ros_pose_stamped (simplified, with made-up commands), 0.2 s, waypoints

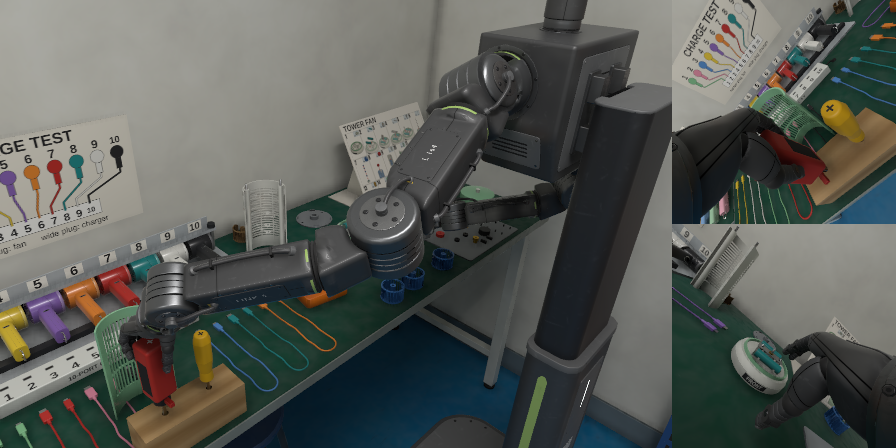R 426 -61 875, 49 2 -87, 87 2 49, 81, tips 13 -8 103, 20 87 105, 5 88 105, -9 34 56, -18 32 50. L 280 708 988, -1 9 -100, -100 4 1, 36, tips 16 -15 104, 16 -64 105, 4 -63 105, -11 -60 102, -23 -59 92. Base. Camera -360 953 1582, 62 -62 -48, -70 -72 2
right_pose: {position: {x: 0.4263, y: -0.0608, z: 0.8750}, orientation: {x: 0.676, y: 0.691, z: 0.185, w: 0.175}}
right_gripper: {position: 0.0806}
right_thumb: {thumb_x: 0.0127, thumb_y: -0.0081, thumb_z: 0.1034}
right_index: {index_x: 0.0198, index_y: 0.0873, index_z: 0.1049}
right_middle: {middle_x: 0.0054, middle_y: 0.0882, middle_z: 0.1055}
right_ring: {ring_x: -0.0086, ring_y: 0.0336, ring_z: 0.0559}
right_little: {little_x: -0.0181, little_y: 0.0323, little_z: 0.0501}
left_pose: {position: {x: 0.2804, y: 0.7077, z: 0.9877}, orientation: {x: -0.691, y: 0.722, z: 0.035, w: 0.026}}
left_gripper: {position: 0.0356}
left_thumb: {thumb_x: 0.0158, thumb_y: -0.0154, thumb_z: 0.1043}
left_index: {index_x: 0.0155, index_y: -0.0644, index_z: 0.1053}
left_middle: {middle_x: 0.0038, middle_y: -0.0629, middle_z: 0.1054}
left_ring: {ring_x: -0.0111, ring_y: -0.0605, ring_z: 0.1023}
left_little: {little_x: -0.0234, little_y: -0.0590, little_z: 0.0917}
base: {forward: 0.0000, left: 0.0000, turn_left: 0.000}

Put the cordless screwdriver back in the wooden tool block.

right_pose: {position: {x: 0.3949, y: -0.1193, z: 0.8860}, orientation: {x: 0.777, y: 0.590, z: 0.168, w: 0.142}}
right_gripper: {position: 0.0577}
right_thumb: {thumb_x: 0.0127, thumb_y: 0.0079, thumb_z: 0.1045}
right_index: {index_x: 0.0198, index_y: 0.0753, index_z: 0.1059}
right_middle: {middle_x: 0.0054, middle_y: 0.0772, middle_z: 0.1055}
right_ring: {ring_x: -0.0086, ring_y: 0.0340, ring_z: 0.0562}
right_little: {little_x: -0.0178, little_y: 0.0324, little_z: 0.0501}
left_pose: {position: {x: 0.2800, y: 0.7074, z: 0.9877}, orientation: {x: -0.691, y: 0.722, z: 0.035, w: 0.027}}
left_gripper: {position: 0.0354}
left_thumb: {thumb_x: 0.0158, thumb_y: -0.0144, thumb_z: 0.1043}
left_index: {index_x: 0.0155, index_y: -0.0654, index_z: 0.1053}
left_middle: {middle_x: 0.0038, middle_y: -0.0639, middle_z: 0.1054}
left_ring: {ring_x: -0.0111, ring_y: -0.0615, ring_z: 0.1023}
left_little: {little_x: -0.0233, little_y: -0.0596, little_z: 0.0917}
base: {forward: 0.0000, left: 0.0001, turn_left: 0.000}
